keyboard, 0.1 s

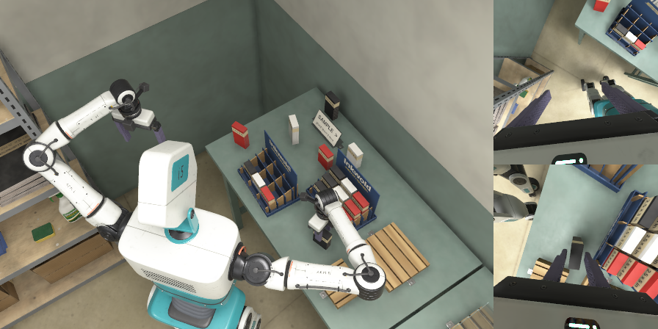R 148 1620 712, 1 100 0, 67 0 74, 44. L -453 1304 930, 0 100 0, 94 0 -33, 128. Base. Camera 1716, -7 84 53, 100 8 0

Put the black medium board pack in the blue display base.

-
